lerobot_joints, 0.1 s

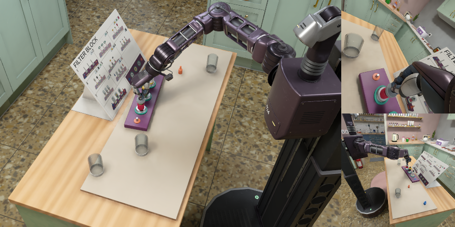R joints 92 68 -109 102 -113 40 -147, 507 -302 123, 0 0 -100, 98 22 1, 0, tips 15 34 104, 19 41 105, 4 32 100, -8 34 51, -17 33 46. Torso joints 688. Base. Camera 563 749 1168, -11 -67 -74, -99 13 4
{"j1.pos": 91.7, "j2.pos": 68.2, "j3.pos": -109.0, "j4.pos": 101.9, "j5.pos": -113.0, "j6.pos": 40.3, "j7.pos": -147.3, "grip.pos": 0, "thumb_x.pos": 14.9, "thumb_y.pos": 34.2, "thumb_z.pos": 104.2, "index_x.pos": 18.8, "index_y.pos": 41.2, "index_z.pos": 105.2, "middle_x.pos": 4.1, "middle_y.pos": 31.9, "middle_z.pos": 100.3, "ring_x.pos": -8.3, "ring_y.pos": 33.6, "ring_z.pos": 51.1, "little_x.pos": -17.5, "little_y.pos": 32.9, "little_z.pos": 46.3, "t1.pos": 688.0, "forward.pos": 0.0, "left.pos": 0.0, "turn_left.pos": 0.0}

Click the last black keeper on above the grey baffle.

{"j1.pos": 92.3, "j2.pos": 68.6, "j3.pos": -108.6, "j4.pos": 101.9, "j5.pos": -111.9, "j6.pos": 41.2, "j7.pos": -148.4, "grip.pos": 0, "thumb_x.pos": 13.8, "thumb_y.pos": 43.7, "thumb_z.pos": 100.7, "index_x.pos": 18.4, "index_y.pos": 37.6, "index_z.pos": 103.4, "middle_x.pos": 4.8, "middle_y.pos": 36.2, "middle_z.pos": 102.9, "ring_x.pos": -8.5, "ring_y.pos": 33.8, "ring_z.pos": 51.2, "little_x.pos": -17.5, "little_y.pos": 33.9, "little_z.pos": 46.0, "t1.pos": 687.4, "forward.pos": -0.1, "left.pos": -0.1, "turn_left.pos": 0.0}
